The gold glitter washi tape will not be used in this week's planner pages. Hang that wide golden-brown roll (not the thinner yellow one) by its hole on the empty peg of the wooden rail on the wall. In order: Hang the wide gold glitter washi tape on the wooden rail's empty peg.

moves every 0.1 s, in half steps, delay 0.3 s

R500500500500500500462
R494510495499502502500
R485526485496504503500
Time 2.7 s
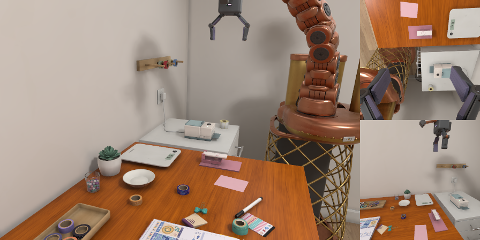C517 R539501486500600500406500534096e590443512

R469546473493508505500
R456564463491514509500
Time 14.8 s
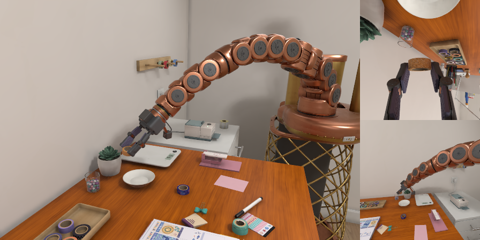C517 R459581448434566463563521425037e548512491

R524436589532488521500
R525440590533488519500
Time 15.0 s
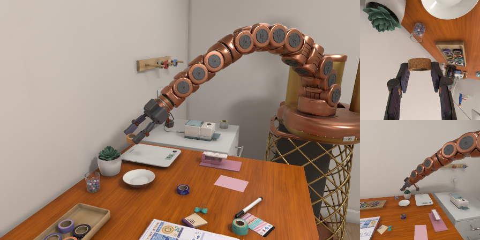C517 R462574456431563466564533431037e551503497

R528442594534490518500
R529444592534490518500
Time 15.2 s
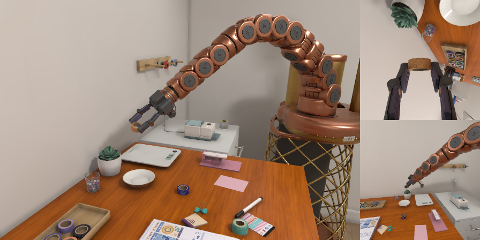C517 R464568465427561469564545438037e554495503

R529446592534490518500
R531450593535492516500
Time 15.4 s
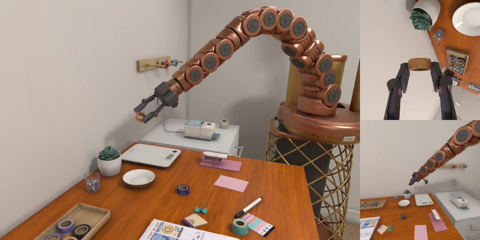C517 R467561474424559472563556446037e558488507

R531450593535494516500
R533452592537494515500
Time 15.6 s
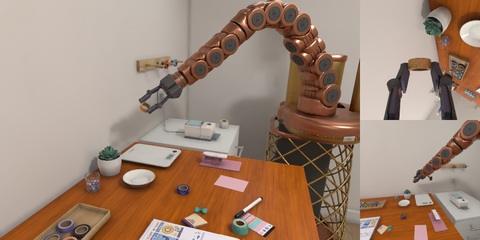C517 R470556484421557476561566456037e563482511

R533456592538494513500
R535458593539494511500
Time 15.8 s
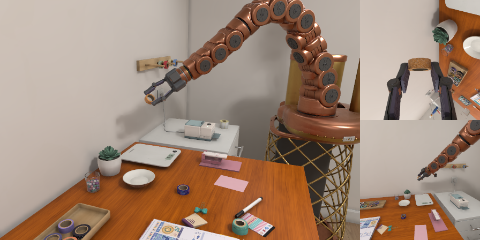C517 R474550494418554481557574466037e568477514

R533458592537496510500
R536460591537496510500e547482500
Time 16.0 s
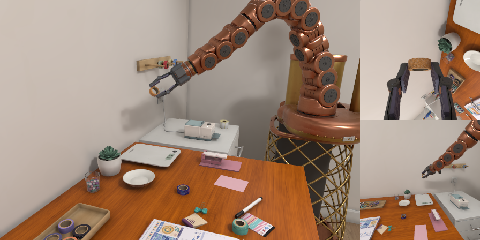C517 R477546504416552485554581478037e574473516

R536462591538498509500
R535466588538498509500
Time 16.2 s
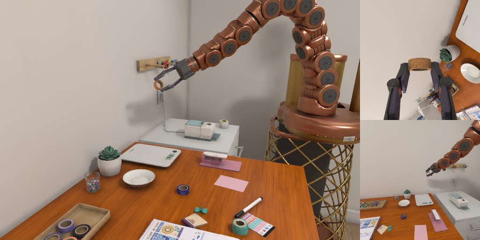C517 R481541513414550490551586490037e579470518

R537468589539498507500
R538470587540500505500
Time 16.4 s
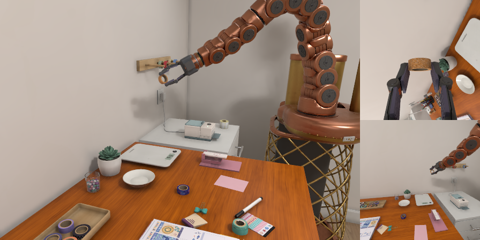C517 R485537523412547495547588502037e584468519

R538470587540500505500
R537472585540500505500e529514483
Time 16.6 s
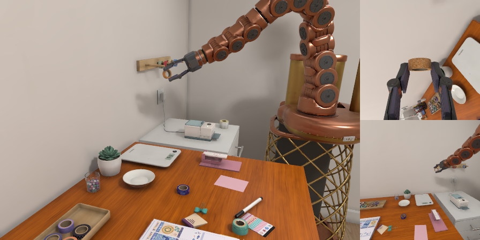C517 R489534532411545500544588515037e588466519

R536476582538500504500e523522482
R534476577537502503500e521522482
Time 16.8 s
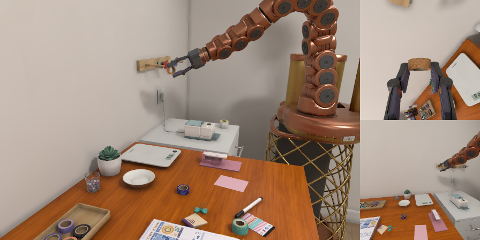C517 R493531541410543506543586527037e592466520

R527480561529502501500e515520485
R519488541521502499500
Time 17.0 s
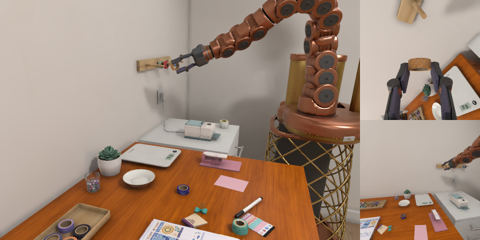C517 R497528550409540511541582539037e595466519

R509494523512500499500
R503498508506500501500
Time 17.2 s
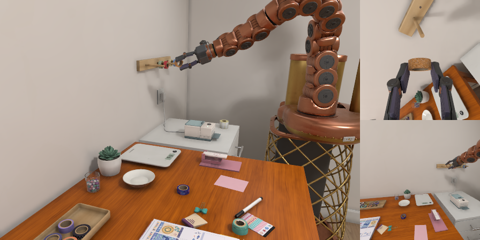C517 R501525558409537516540578549037e598468518

hold
hold
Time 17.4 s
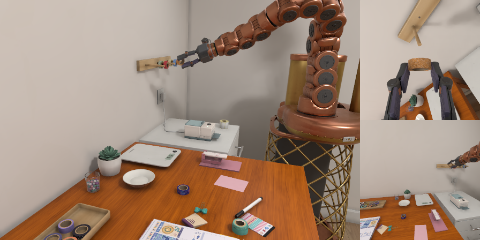C517 R502524562409536519541574553037e599470517

hold
hold
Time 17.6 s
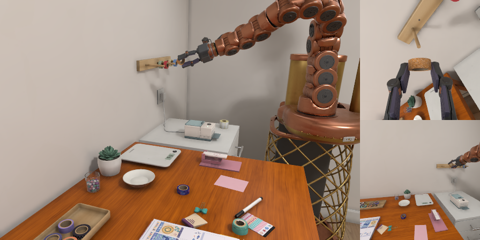C517 R502524563409535520540574554037e599470517

hold
R501500498
hold
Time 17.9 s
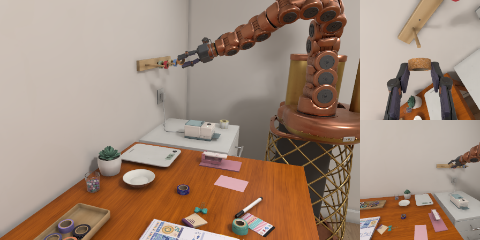C517 R502524563409535520540574554037e599471516

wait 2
R495504502499494497500
R489508503499486493500
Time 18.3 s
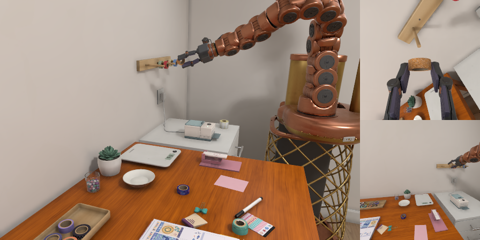C517 R502524562409535520540574554037e599471516

R481512506498476490500
R478514507499470488500
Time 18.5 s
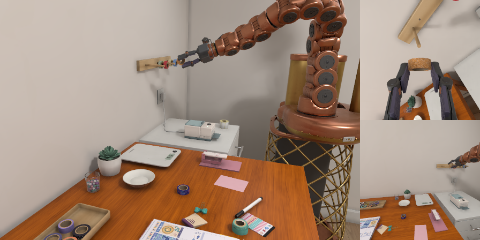C517 R502524562409535519540574555037e599471516

R477516509498466486500e476460619
R476514508499462484500e475466627
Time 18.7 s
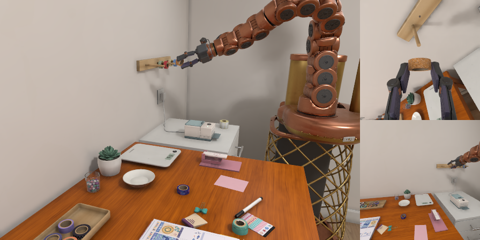C517 R501525563409538514539572557037e597469520

R472510510498462486500e472478623
R469512516498464486500e466494604
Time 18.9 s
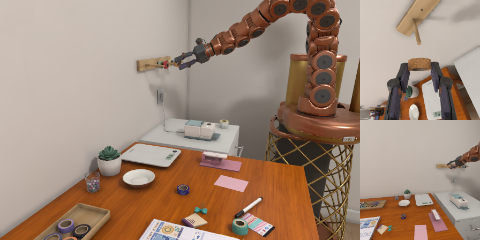C517 R498527563410543504536571561037e595465530

R463510519499472488500
R457508523499480493500
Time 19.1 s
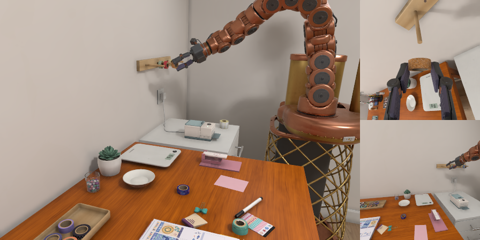C517 R495528564413548492532569565037e592461542

R454508519
R453502516498496499500
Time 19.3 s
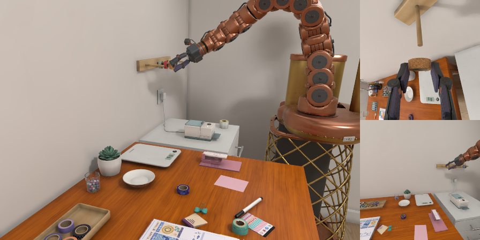C517 R492530566417552482528568568037e588460553

R456500515
R458502516
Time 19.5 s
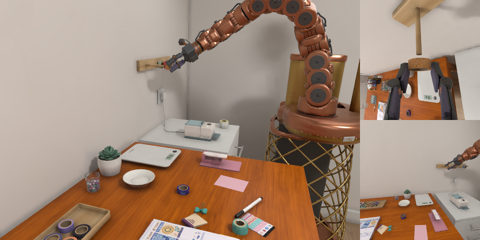C517 R487530568419554477525567570037e583462558

R461504514
R462502512
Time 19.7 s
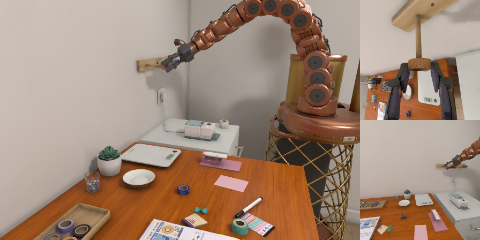C517 R482530569420555476525567570037e580464561

R467508512
R473510508
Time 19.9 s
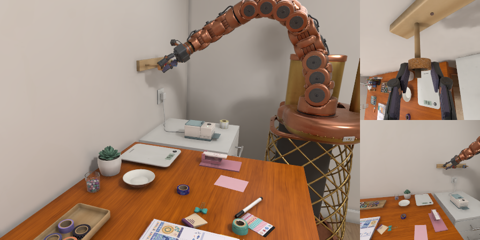C517 R478531571420555476525567570037e576466564

R485504503
hold
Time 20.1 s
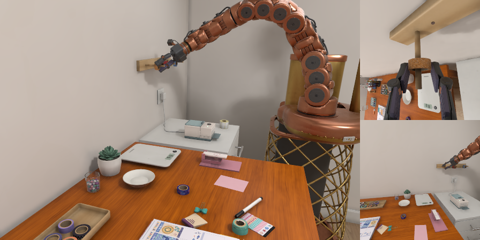C517 R474531573420555476525567570037e574467565

hold
hold
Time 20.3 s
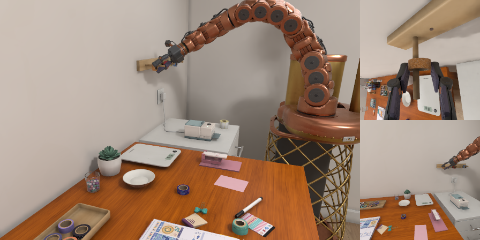C517 R472532573420554476525567570037e571469567

hold
R500500500500500500521
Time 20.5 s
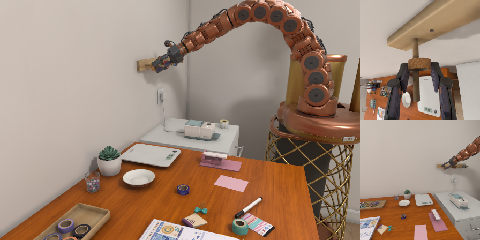C517 R471532573419554476525567570037e571470567

hold
hold
hold
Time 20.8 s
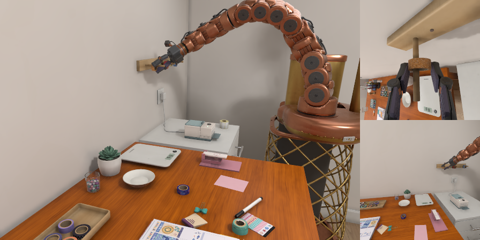C517 R471532573419554476525567570037e571470567

hold
hold
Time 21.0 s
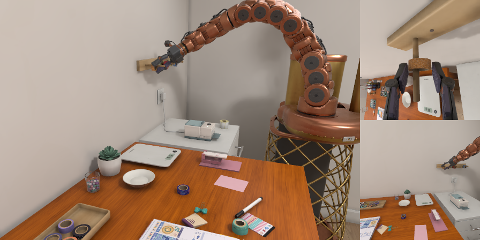C517 R471532573419554476525567570045e571470567

R507496499
R521490499
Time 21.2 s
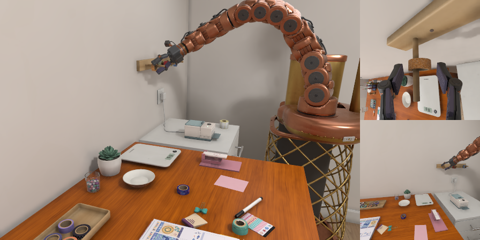C517 R471532573419554476525567570058e571470567

R540482501
R557474503
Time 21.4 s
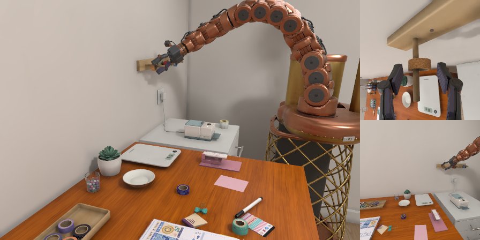C517 R471532573419554476525567570058e571470567

R571468503
R581466504
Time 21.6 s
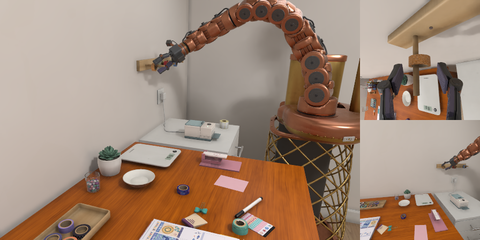C517 R474531573419554476525567570058e572469567

R581464504
R575472503
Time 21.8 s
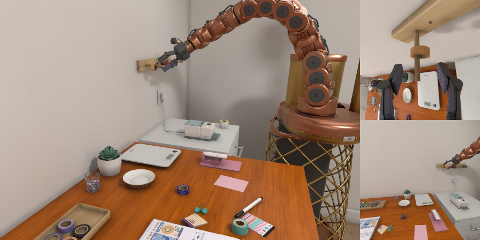C517 R481528574419554476524568570058e577465566

R558474501
R542484502
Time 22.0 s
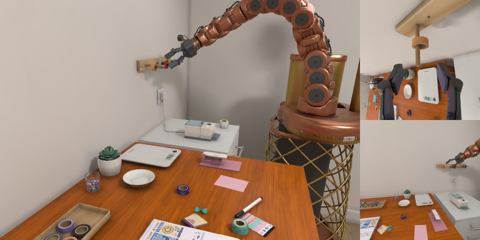C517 R489525574419554476524568570058e584461564

R524488501
R511496501
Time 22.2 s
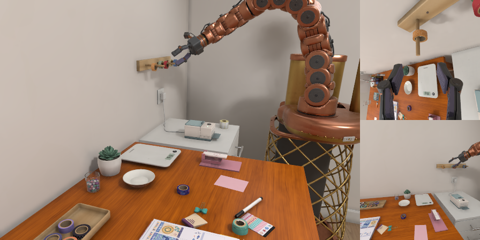C517 R497521575419554476524568570058e590457563

R502500501
hold
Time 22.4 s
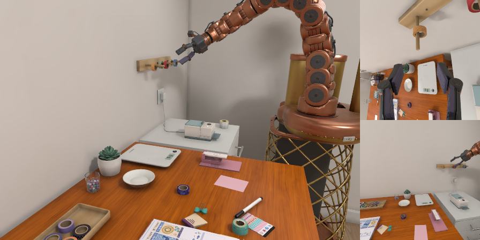C517 R500520575419554476524567570058e594455562

hold
hold
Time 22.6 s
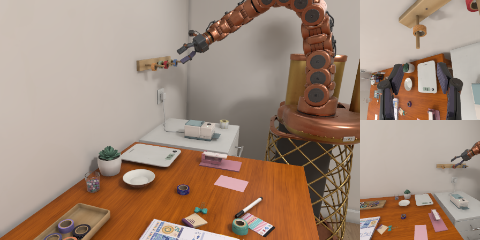C517 R501519575419554476525567570058e595454561

hold
hold
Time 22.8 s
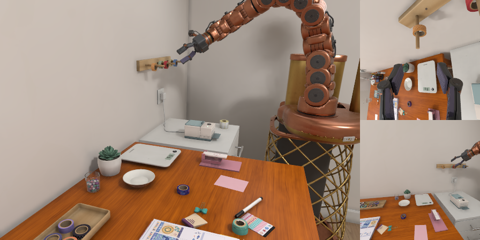C517 R501519575419554476525567570058e595454561

hold
hold
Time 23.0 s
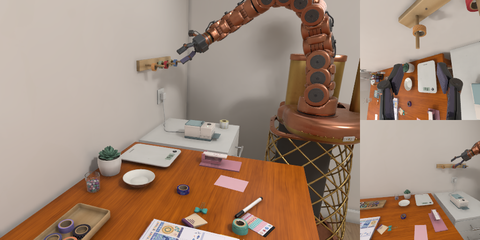C517 R501520575419554476525567570058e595454562

hold
hold
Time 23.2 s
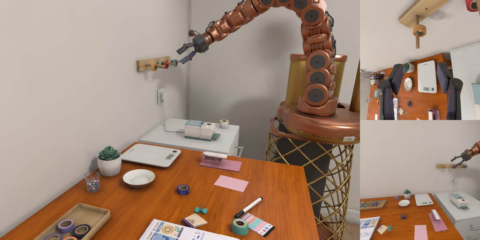C517 R501520575419554476525567570058e595454562

hold
hold
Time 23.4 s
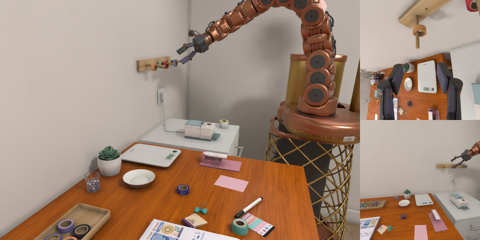C517 R501520575419554476525567570058e595454562

done
